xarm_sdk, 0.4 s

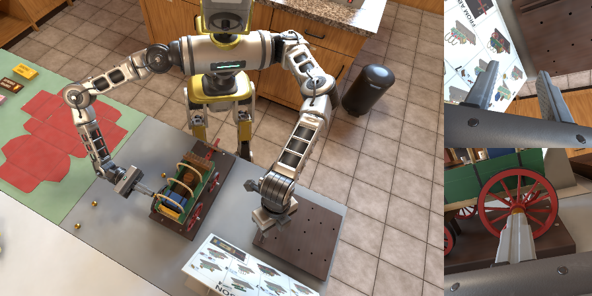R 408 -324 70, 58 82 0, 82 -58 0, 0. L 616 56 236, 24 10 -97, -38 92 0, 46. Base. Camera 725 -123 953, -47 9 -88, 14 99 2
right.set_servo_cartesian([408.4, -324.2, 70.0, 49.7, -89.7, -175.0])
right.set_gripper_position(0)
left.set_servo_cartesian([616.3, 56.2, 235.9, 179.9, 15.0, -157.5])
left.set_gripper_position(352)
base.move(0.0, 0.0, 0.0)

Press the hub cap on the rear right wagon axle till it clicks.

right.set_servo_cartesian([413.2, -316.8, 69.7, 41.7, -89.7, -166.9])
left.set_servo_cartesian([616.2, 56.2, 235.8, 179.9, 15.0, -157.5])
